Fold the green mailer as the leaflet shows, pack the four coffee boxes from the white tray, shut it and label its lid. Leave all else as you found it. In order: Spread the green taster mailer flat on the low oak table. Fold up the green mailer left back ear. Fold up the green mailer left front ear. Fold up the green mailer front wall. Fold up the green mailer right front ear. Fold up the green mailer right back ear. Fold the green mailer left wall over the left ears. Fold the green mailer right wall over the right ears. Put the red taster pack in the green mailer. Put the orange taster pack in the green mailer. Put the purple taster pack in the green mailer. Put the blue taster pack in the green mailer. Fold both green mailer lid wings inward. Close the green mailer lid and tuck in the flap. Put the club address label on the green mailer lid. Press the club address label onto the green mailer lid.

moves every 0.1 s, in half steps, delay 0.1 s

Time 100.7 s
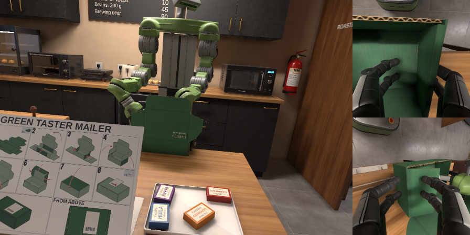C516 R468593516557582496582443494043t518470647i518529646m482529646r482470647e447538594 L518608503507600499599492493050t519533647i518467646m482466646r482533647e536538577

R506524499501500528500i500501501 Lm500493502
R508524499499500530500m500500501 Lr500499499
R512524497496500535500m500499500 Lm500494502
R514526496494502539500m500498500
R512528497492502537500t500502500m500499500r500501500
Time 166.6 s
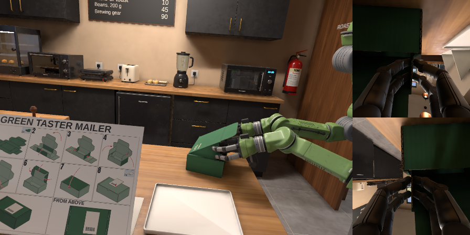C516 R563586497412538528469498405001t518493647i518510646m482509647r482492646e695560472 L547586447411537527471501404001t518510646i518493646m482492647r482509647e652566371

Rt500498500i500502500m500502500r500498500 Lt500501499i500498499m500498499r500501499
Rt500494499i500506500m500505499r500494499 Lt500505500i500493500m500493500r500506500
Rt500487499i500511500m500511499r500487499 Lt500513500i500487501m500487500r500514499
Rt500485499i500511501r500488500 Lt501514500i500488501m500489500r500512500
Rt500491500i500506500 Lt500507501r500507500
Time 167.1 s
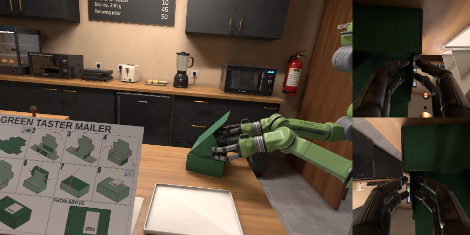C516 R563587497412538528469498405017t518484646i518517646m482516646r482485646e695560472 L547586448411538527471501404018t518519646i518485646m482484647r482517647e652566371

Rt500498501 Lt500499500
hold
R506498499500500496500t500497500i500504500m500505500r500496500 L504498498500502496500t500502500i500495500m500495500r500504500
R524490497492496479500 L521490488495504476500
R545478491481492458500t500497500 L540480479491508455500
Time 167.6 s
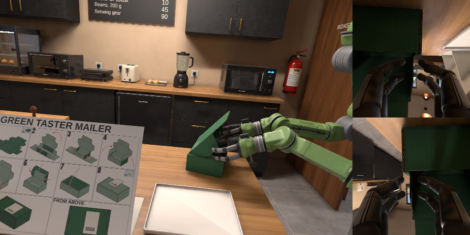C516 R564587497413540528469499405029t518477647i518522646m482522646r482478646e695559472 L548586447413540528470502404029t518523646i518478646m482478647r482523647e652566371

R559470483478486446500 L554474478490512443500
R560468481482482444500t500497500i500503500m500503500r500497500 L551472474487514439500t500502500i500498500m500498500r500502500
R553460484507478457500i500503500r500496500e482486500 L521472451479506440500t500503500i500497500m500497500r500503500
R543452487535472474500e503500506 L480472428473498443500t500502500i500498500m500498500r500502500e427472567
R537450488553468486500e519508510 L442478428476496450500t500504500i500496500m500496500r500504500
